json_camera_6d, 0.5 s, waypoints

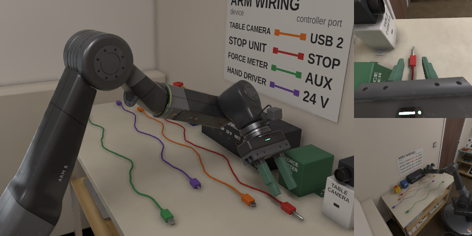R 234 152 804, 38 88 -29, -84 19 -51, 40. Base. Camera 473, 0 -94 -35
{"arm": {"position": [0.234, 0.152, 0.804], "rotation": [0.390, -0.434, -0.812, -0.841, 0.192, -0.506], "gripper": 0.040}, "base": [0.000, 0.000, 0.000]}

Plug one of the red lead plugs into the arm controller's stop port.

{"arm": {"position": [0.243, 0.189, 0.806], "rotation": [0.448, -0.448, -0.774, -0.788, 0.211, -0.579], "gripper": 0.040}, "base": [0.000, 0.000, 0.000]}
